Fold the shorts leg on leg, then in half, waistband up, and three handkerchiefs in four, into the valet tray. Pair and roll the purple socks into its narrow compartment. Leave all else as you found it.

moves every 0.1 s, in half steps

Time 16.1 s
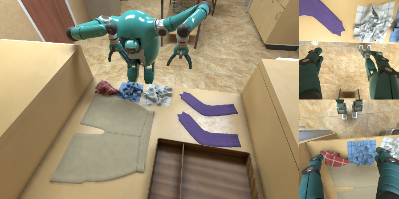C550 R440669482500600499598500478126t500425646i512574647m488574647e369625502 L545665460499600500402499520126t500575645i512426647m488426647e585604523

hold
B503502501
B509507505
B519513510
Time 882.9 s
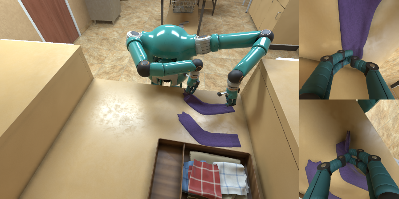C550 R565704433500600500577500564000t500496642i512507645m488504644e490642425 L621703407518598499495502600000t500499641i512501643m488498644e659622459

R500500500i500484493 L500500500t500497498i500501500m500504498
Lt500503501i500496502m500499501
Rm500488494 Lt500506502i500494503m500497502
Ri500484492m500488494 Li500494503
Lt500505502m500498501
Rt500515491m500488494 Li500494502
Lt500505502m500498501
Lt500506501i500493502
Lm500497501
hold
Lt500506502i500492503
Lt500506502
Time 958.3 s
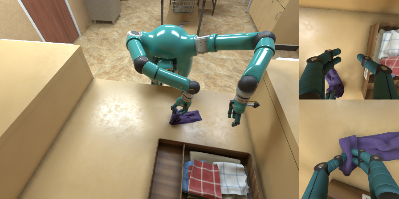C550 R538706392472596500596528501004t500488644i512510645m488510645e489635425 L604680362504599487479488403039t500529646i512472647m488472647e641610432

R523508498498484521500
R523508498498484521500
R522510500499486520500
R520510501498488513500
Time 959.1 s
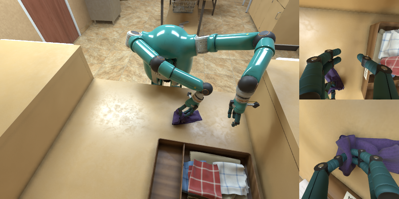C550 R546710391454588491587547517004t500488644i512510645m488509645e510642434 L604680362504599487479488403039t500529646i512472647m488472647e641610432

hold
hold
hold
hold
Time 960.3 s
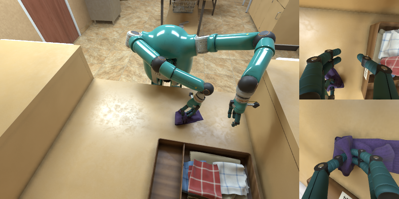C550 R550711392460591492590540517004t500488644i512510645m488509645e511643435 L604681362504599487479488403039t500529646i512472647m488472647e641610432

R508504502503500490500
R506504501502500492500
hold
hold
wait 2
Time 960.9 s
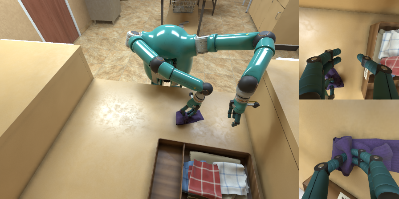C550 R551712392464593493591536518004t500488644i512510645m488509645e509643433 L604681362504599487479488403039t500529646i512472647m488472647e641610432

hold
hold
R504498500502500492500t500519490m500486494
R511496501504500484500t500513494i500491496m500492497
R511496501504500479500t500499499i500503500m500503500e464484482
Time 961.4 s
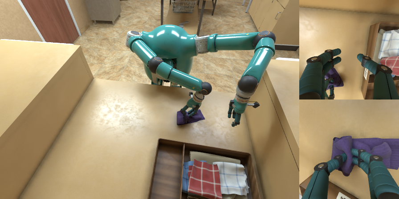C550 R553711392472596495594529518005t500488644i512511646m488510645e506642432 L604681362504599487479488403039t500529646i512472647m488472647e641610432

R510496503505500478500t500494501i500507501m500507501
R510494503506500476500t500486501i500514501m500514501
R513494502506500476500t500491501i500508500m500509501
R513492502505500478500t500485500i500511500m500512500
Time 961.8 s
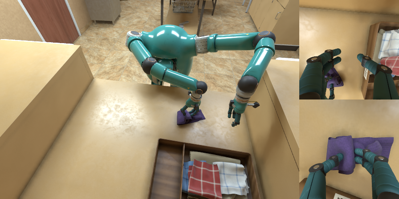C550 R555710393486599498597514519026t500477645i512521647m488521646e498640428 L604680362504599487479488403039t500529646i512472647m488472647e641610432

R514488503505500478500t500495500i500504500m500504500
R514482503506500476500t500493500i500508500m500507500
R514476503506500476500i500505500m500505500
R510470503505500473500t500495500i500507500m500507500
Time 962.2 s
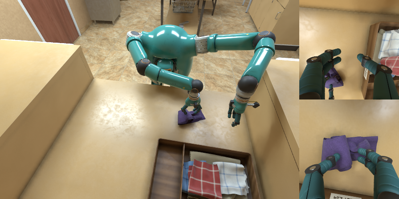C550 R559706394506600501598494519044t500469645i512530647m488529647e490640425 L604680362504599487479488403039t500529646i512472647m488472647e641610432

R506462501505500469500i500504500
R491458495506504467500t500494500i500506500m500506500
R477458493507508468500t500496500i500504500e418500490
R458464490507510468500t500494500i500506500m500506500e403506493
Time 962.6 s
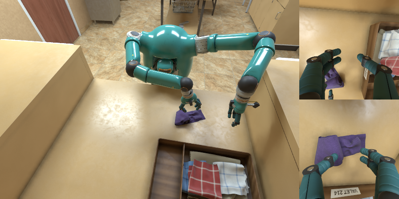C550 R557697393529596505594470515055t500463645i512535646m488535647e475640423 L604680362504599487479488403039t500529646i512472647m488472647e641610432

R446472488505510469500m500504500e394516500
R437482486504510471500t500494500i500507500m500506500e395526507
R437488484504508475500t500496500i500504500m500504500e406528513
R432498483504508479500t500496500i500504500m500504500e412530518
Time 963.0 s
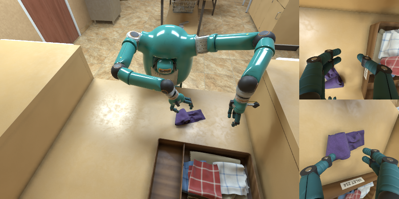C550 R544693390548587504587451508066t500457645i512541647m488541647e453644424 L604681362504599487479488403039t500529646i512472647m488472647e641610432

R434502484503508481500t500498500e422528521
R458500490
R484502496500502496500
hold
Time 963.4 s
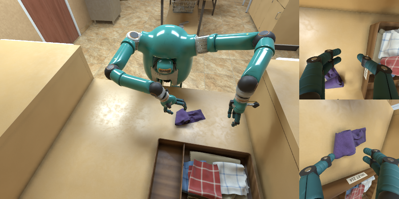C550 R537694388555584503583445504069t500456645i512543647m488542647e442648427 L604680362504599487479488403039t500529646i512472647m488472647e641610432

hold
R512504504500496504500t500501500i500499500m500499500
R523508507500492509500
R531510509500492509500t500505500i500496500m500496500
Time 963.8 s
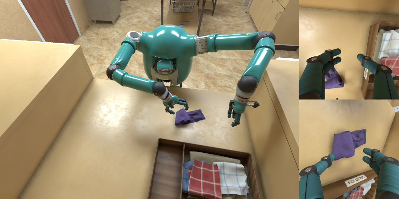C550 R540695389551586505585448508068t500457645i512542647m488542647e446647426 L604680362504599487479488403039t500529646i512472647m488472647e641610432

R529512508499492511500t500503500
R527514509497490510500t500505500i500496500m500496500
R525514508497488510500t500512498i500491499m500491499
R521518506499490511500t500503500i500498500m500498500
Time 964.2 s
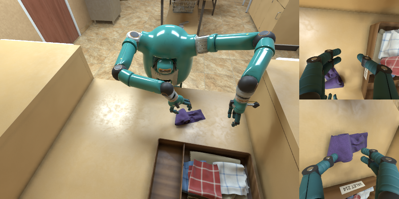C550 R545698391545589507588455515052t500466645i512535646m488535646e454647424 L604680362504599487479488403039t500529646i512472647m488472647e641610432

R518520505499490511500t500508499i500493499m500493499
R512520504498492508500t500496501i500501501m500501501
R510522503499496506500t500497501
R506526501
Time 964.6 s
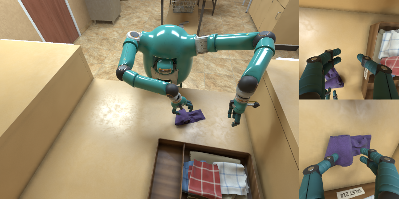C550 R548702391539592509590460519053t500464645i512535647m488535647e460647423 L604680362504599487479488403039t500529646i512472647m488472647e641610432

R506528501499500502500i500501500m500501500
R504528500499500502500
R504528500499500502500
R502530501499500502500
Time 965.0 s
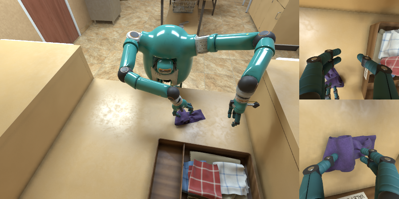C550 R549708392538592508590461519054t500464646i512535647m488535647e462650423 L604680362504599487479488403039t500529646i512472647m488472647e641610432

R500528500499500502500e504504500
R500516500i500499500e504498500
Re503500499
hold
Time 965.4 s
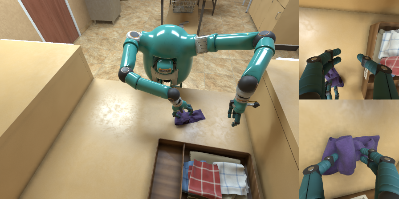C550 R549711392537593508591462520054t500464646i512535647m488535647e462650423 L604680362504599487479488403039t500529646i512472647m488472647e641610432

hold
R500502500500500500500
hold
Rt500499500
Rt500502500i500497500m500497500
Rt500503500
R500504500i500497500m500497500
R497504501t500501500
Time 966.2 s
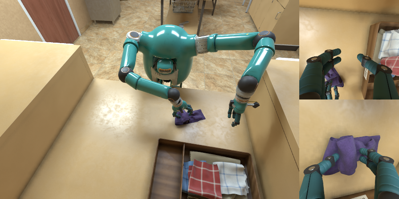C550 R549711391537593508591463519048t500467645i512532647m488533647e462651423 L604681362504599487479488403039t500529646i512472647m488472647e641610432

Rt500505499i500495499m500495499
Rt500501500i500498500m500498500
R500502500t500505499i500495499m500495499
Rt500500501i500499500m500499500
Rt500504500i500496500m500496500
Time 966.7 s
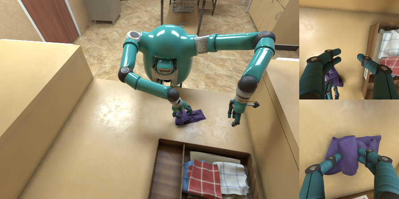C550 R548712391537593508591463519039t500472644i512528646m488529646e462651423 L604681362504599487479488403039t500529646i512472647m488472647e641610432

Rt500507499i500494499m500494499
Ri500494499m500494499
Rt500508498i500493498m500493498
R498500499t500507499i500494499m500494499
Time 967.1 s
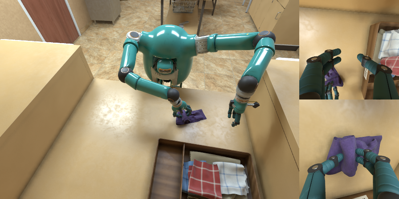C550 R548712391537593508591462519027t500478643i512522645m488523645e462651423 L604680362504599487479488403039t500529646i512472647m488472647e641610432

Rt500507499i500494499m500494499
R497500501i500495500m500495500
Rt500504499i500495500m500496500
Rt500505499i500495499m500495499
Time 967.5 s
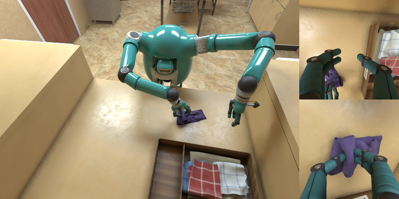C550 R548712392537593508591462519015t500484643i512517645m488517645e461651423 L604680362504599487479488403039t500529646i512472647m488472647e641610432

Ri500495499
Rt500505499i500496499m500496499
Ri500496500m500496500
Rt500504499
Rt500504499i500496499m500496500
Rt500505499i500495499m500496499
Rt500506499m500496499
Ri500495499m500495499
Rt500506498
Rt500507497i500494498m500494498
Rm500494498
hold
Ri500494498
hold
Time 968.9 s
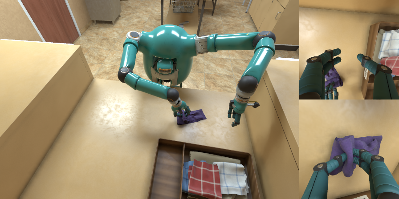C550 R548712392537593508591462519007t500488644i512512646m488512645e461651423 L604680362504599487479488403039t500529646i512472647m488472647e641610432

hold
R498496499498500508500
R496490498497500519500
R496488498495500522500
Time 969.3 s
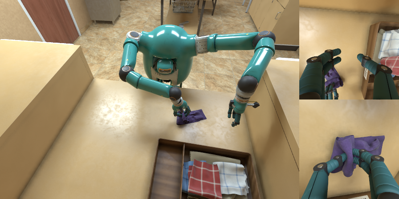C550 R547710391529596507593470520007t500488644i512512645m488512645e464649423 L604680362504599487479488403039t500529646i512472647m488472647e641610432

R496488498495500522500
R494490499494500524500i500494498
R492490498494500524500
R491492500494500526500
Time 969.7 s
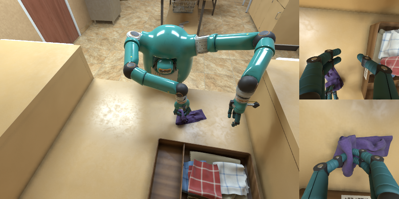C550 R545708391512599503597488521007t500488644i512512645m488512645e471643422 L604680362504599487479488403039t500529646i512472647m488472647e641610432

R489496499495500527500
R489498499495500527500
R486498497494502529500
R483498498493502528500
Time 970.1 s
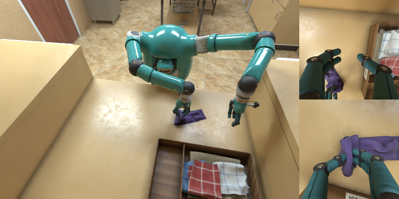C550 R543708390494600499598506520007t500488644i512512645m488512645e480639423 L604681362504599487479488403039t500529646i512472647m488472647e641610432

R482500500494500529500
R479500501494500529500
R478500500494502530500
R475500501494502530500e533488510
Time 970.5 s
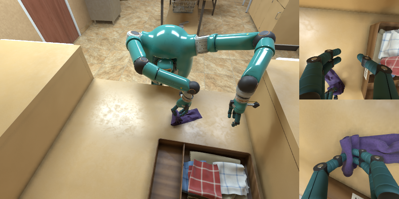C550 R537708390471595495594530518007t500488644i512512645m488512645e487637425 L604681362504599487479488403039t500529646i512472647m488472647e641610432

R473500500494502529500e531490509
R469500500495502527500
R467502499495502527500
R464504500495504527500
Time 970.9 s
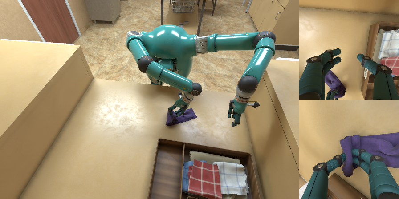C550 R530708390452587492586548515007t500488644i512512645m488512645e493636426 L604680362504599487479488403039t500529646i512472647m488472647e641610432

R463504502496504525500
R463504502496502525500
R465504502495502522500
R467504503497502519500
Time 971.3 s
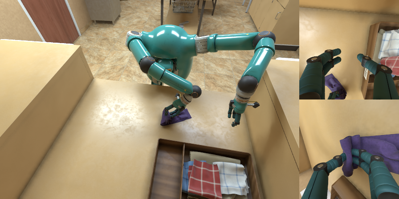C550 R522708391438578490577563512007t500488644i512512645m488512645e495637427 L604680362504599487479488403039t500529646i512472647m488472647e641610432

R470504503498502517500
R471504503499502515500e505498503
R474504503498502513500e505492503
R484502501498502508500
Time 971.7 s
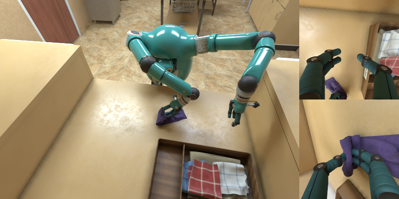C550 R516709391430571490570570510007t500488644i512512645m488512645e495637427 L604680362504599487479488403039t500529646i512472647m488472647e641610432

hold
hold
hold
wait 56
R504502502501498498500
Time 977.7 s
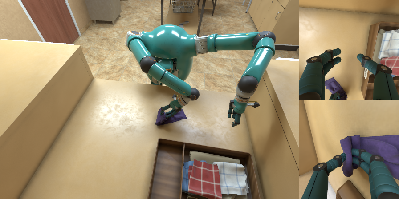C550 R516709391430571491570571510007t500488644i512512645m488512645e496637427 L604681362504599487479488403039t500529646i512472647m488472647e641610432

R508502502499496497500
R510502503499494497500
R510502503500494496500
R510502503500494496500
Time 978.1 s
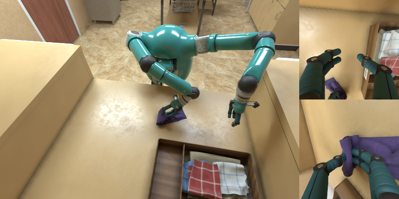C550 R518709392433573488572569513007t500488644i512512645m488512645e495636427 L604681362504599487479488403039t500529646i512472647m488472647e641610432

R510502503501494494500
R510502503501496494500
R510500503502496492500
R512500504502496492500
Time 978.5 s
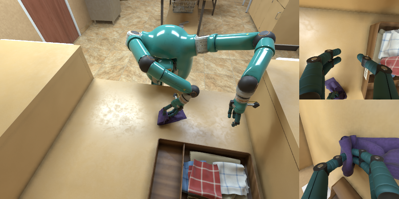C550 R520710392437576486575565516007t500488644i512512645m488512645e494635427 L604681362504599487479488403039t500529646i512472647m488472647e641610432

R513500502502498492500
R510502503502498492500
R508502502502498492500
hold
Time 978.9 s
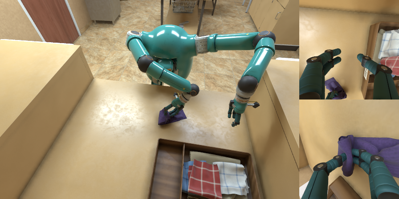C550 R522710393441580486578561518007t500488644i512512645m488512645e492635426 L604681362504599487479488403039t500529646i512472647m488472647e641610432

hold
hold
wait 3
R508500502504500488500t500506498i500495499m500496499
R516500504505500478500t500501500i500500499m500501500
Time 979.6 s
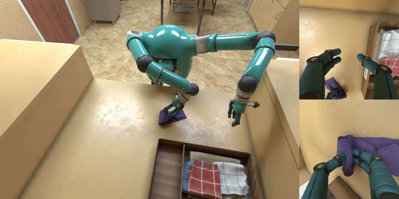C550 R523710393444582487580557519007t500488644i512512646m488512645e491635426 L604681362504599487479488403039t500529646i512472647m488472647e641610432

R514498503506500471500t500492501i500508501m500508501
R513498502507500468500t500493501i500507501m500506501
R513496502510500467500t500486501i500513501m500513501e448490492
R514492503509500469500t500494500i500505500m500505500
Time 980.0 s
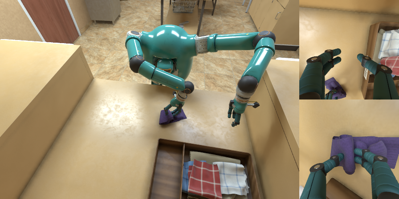C550 R526710393464593491590537521024t500479645i512520647m488520647e481633424 L604680362504599487479488403039t500529646i512472647m488472647e641610432

R516488504507500468500t500491500i500509500m500509500
R517488506507500468500t500497500i500504500m500503500
R515484505507500468500t500493500i500508500m500508500
R516480504507500468500t500496500i500504500m500504500
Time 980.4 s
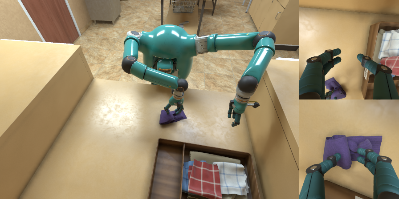C550 R531707395489599497597511523042t500470645i512529647m488529647e471633423 L604681362504599487479488403039t500529646i512472647m488472647e641610432

R513472502507500468500t500493500i500507500m500508500
R506464501507500468500t500496500i500504500m500504500
R492460498507500468500t500493500i500507500m500507500
R478460495507500468500t500496500i500504500m500504500
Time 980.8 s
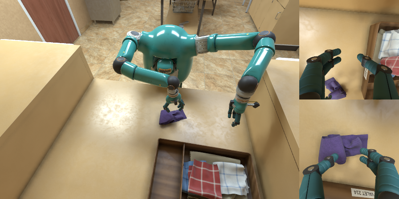C550 R532699395513599502596487523055t500463645i512535647m488535647e458634423 L604681362504599487479488403039t500529646i512472647m488472647e641610432

R460464491509502469500t500493500i500507500m500507500
R449472485509504469500t500496500i500504500m500504500e413514521
R443480484507504468500t500495500i500505500m500505500
R438488484507504468500i500504500m500504500
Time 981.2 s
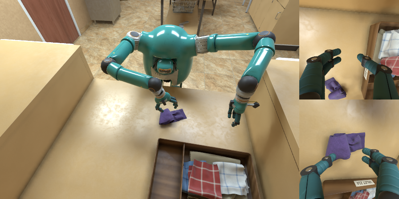C550 R521693392536593507591463519066t500458645i512541647m488541647e440637428 L604681362504599487479488403039t500529646i512472647m488472647e641610432

R437496484507504468500
R441502484506504470500
R462502490504504479500t500499500
hold
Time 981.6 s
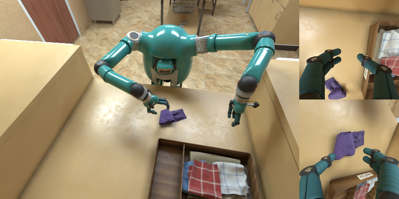C550 R511693390553585509583447515069t500456645i512543647m488543647e426645434 L604680362504599487479488403039t500529646i512472647m488472647e641610432

R500500500
hold
hold
hold
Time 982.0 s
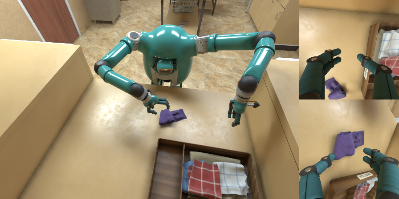C550 R511693390552585509583447515069t500456645i512543647m488543647e426646434 L604680362504599487479488403039t500529646i512472647m488472647e641610432

R505504503t500498500i500502500m500502500
R512510504499498502500t500496500i500504500m500504500
R512514504i500504500
R512514504501498503500t500496500i500504500m500504500
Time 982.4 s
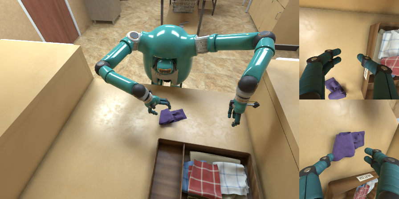C550 R513695390552585509584448516076t500453645i512546647m488546647e427646434 L604681362504599487479488403039t500529646i512472647m488472647e641610432

R511516505t500496500i500504500m500504500
R512518504499498502500t500496500i500504500m500504500
R510518503499496502500t500496500i500504500m500504500
R508518502i500503500m500503500e506500496
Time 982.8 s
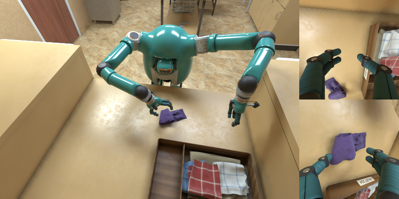C550 R516699391550586510584449518085t500448645i512550647m488551647e429648433 L604681362504599487479488403039t500529646i512472647m488472647e641610432

R505518503t500496500i500504500m500504500
R504518502499498502500
R502520501
R502520501499500502500
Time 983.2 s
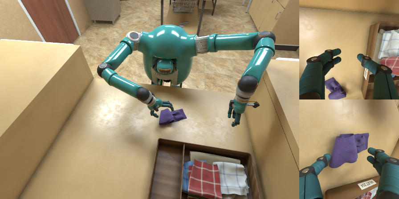C550 R516703391549586511584450519091t500445645i512553647m488554647e430649432 L604680362504599487479488403039t500529646i512472647m488472647e641610432

R500520500
R501518498
R501518498499500502500
R500518500
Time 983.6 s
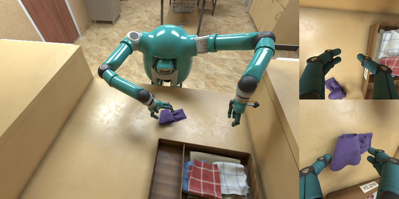C550 R516707391548587510585451519091t500445645i512554647m488554647e430651432 L604680362504599487479488403039t500529646i512472647m488472647e641610432

R500518500
R500516500
R500510500
hold
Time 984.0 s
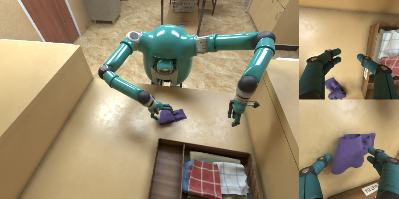C550 R516710391548587510585451519091t500445645i512554647m488554647e431653432 L604680362504599487479488403039t500529646i512472647m488472647e641610432

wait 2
R502500501501500503500t500502500i500498500m500498500
R504502500t500505500i500496500m500496500
R506504501t500503500i500500499m500499500
R505506503t500506500i500498500m500498500
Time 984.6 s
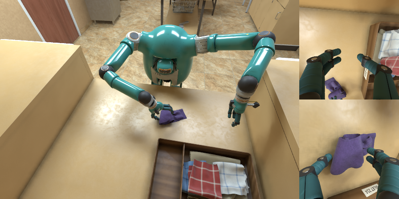C550 R517711391547588510586452519086t500448645i512551647m488551647e432652432 L604681362504599487479488403039t500529646i512472647m488472647e641610432

R504504502t500501500i500497500m500497500
R504504500499500502500t500502500i500494500m500495500
R504504500t500502500m500495500
R506504501500500500500t500506500i500495500m500495500
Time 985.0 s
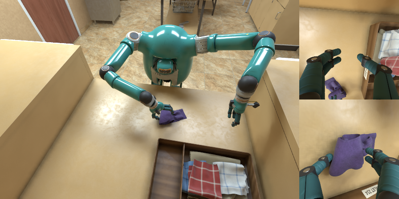C550 R518711392546588510586453519079t500451645i512547646m488547647e432653431 L604680362504599487479488403039t500529646i512472647m488472647e641610432

R505504503501500498500t500502500i500495500m500495500
R504504502500500496500t500505500i500495500m500495500
R504502502501500494500t500506500i500495500m500495500
R504504500501500494500i500495500m500495500
